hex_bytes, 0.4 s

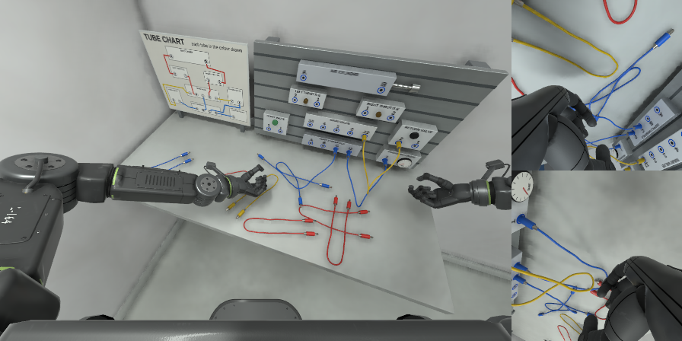R 449 460 321, -85 2 53, -1 100 -5, 14, tips 14 21 90, 14 59 92, 6 36 62, -9 34 56, -18 33 50. L 30 481 376, 82 -22 53, -26 -97 0, 14, tips 14 -21 90, 14 -59 92, 5 -36 63, -8 -33 56, -18 -32 50. Base. Head 0 52. Camera 614, 0 78 62, 100 0 0

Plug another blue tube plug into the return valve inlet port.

8067FD819800800800D0F8008008008008008008008008008008008008008008008177FA7FF800800800D1F8008008008008008008008008008008008008008008007E67DA821800800
